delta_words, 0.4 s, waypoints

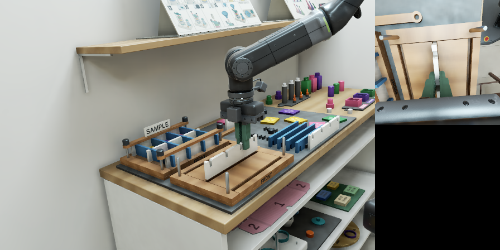R 122 339 853, 0 100 0, 72 0 -69, 7. Base. Camera 414, -3 30 95, 100 9 0

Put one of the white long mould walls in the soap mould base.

R right 1 away 2 close 7 B500500500
